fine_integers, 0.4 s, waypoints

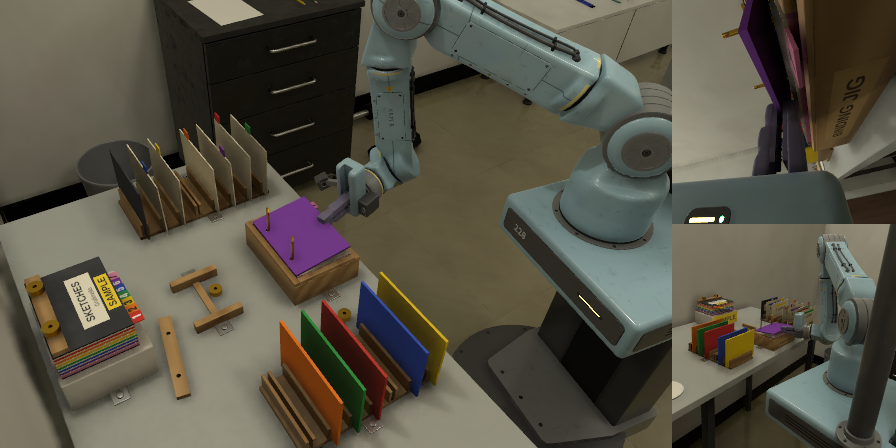R 500 -181 829, 90 42 -13, -13 -2 -99, 3. Base. Camera 806 508 1507, -32 -67 -67, -92 39 5
50029,-18113,82874,-14751,9754,-8140,276,0,0,0

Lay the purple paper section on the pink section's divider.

49971,-18088,82872,-14838,9756,-8165,1900,11,1,-1
